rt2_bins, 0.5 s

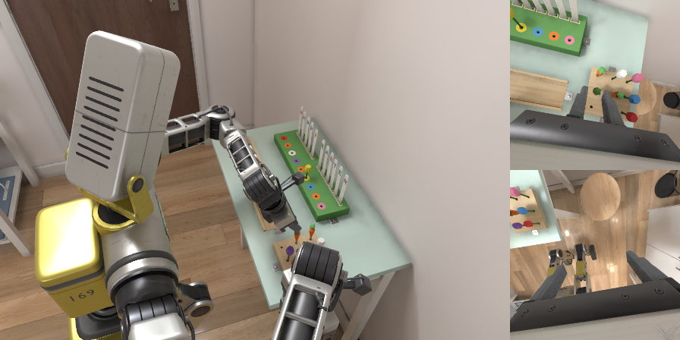R 298 -287 261, 0 0 -100, 0 -100 0, 110. L 439 14 119, 49 -4 -87, -7 -100 0, 27. Base. Camera 114 -502 947, 26 64 -72, 93 -37 1

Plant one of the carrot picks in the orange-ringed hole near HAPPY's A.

0 128 128 128 128 128 128 0 126 123 123 128 128 128 193 128 128 128
